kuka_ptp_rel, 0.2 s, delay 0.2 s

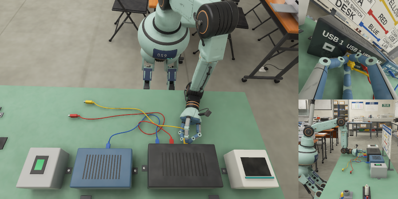R joints -15 59 110 31 -85 82, 597 53 46, 96 -26 -9, -25 -96 9, 4, tips 0 -7 142, 11 4 143, -11 3 143. Torso joints 230. Base. Camera 806 -148 713, -53 6 -85, 2 100 6

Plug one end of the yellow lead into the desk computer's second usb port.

PTP_REL {A1 0.02, A2 0.00, A3 -0.24, A4 0.00, A5 0.19, A6 -0.11}
GRIP(11.2)
SET_thumb({thumb_x 0.0, thumb_y -0.1, thumb_z 1.1})
SET_index({index_x -1.1, index_y 0.7, index_z -0.5})
SET_middle({middle_x 1.0, middle_y 1.9, middle_z 0.2})
